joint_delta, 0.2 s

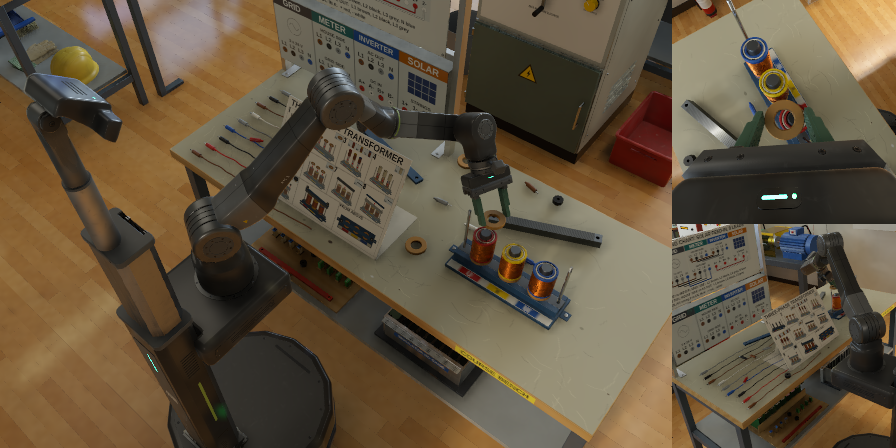R joints 28 55 59 -37 68 -78, 554 -469 188, -24 -51 -83, -90 43 0, 58. Torso joints 528. Base. Camera -434 -912 1437, 45 45 -77, 66 -75 -5

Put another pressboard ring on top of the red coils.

R507507519505494541488
